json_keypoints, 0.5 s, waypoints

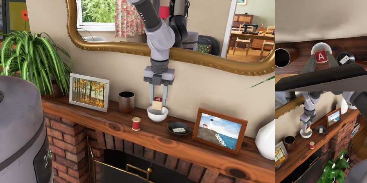R 561 307 92, 11 15 -98, 80 -60 0, 39. Camera 227 -386 455, 30 87 -39, 95 -32 4
{"arm": {"points": [548.1, 289.2, 210.4, 537.3, 324.3, 92.4, 584.7, 289.0, 92.4]}}

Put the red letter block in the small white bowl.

{"arm": {"points": [549.8, 293.0, 171.2, 542.3, 325.2, 53.0, 583.1, 294.2, 53.1]}}
